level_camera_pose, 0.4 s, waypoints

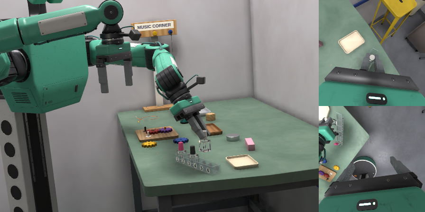R -139 197 1372, 0 100 0, -51 0 -86, 110. L 107 384 1445, 45 82 -35, -61 -1 -80, 16. Camera 502, -2 19 98, 100 8 0
R465549593500600500449500414110 L527596611545582465439499420016

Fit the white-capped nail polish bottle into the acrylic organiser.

L527602610544582463437499423000
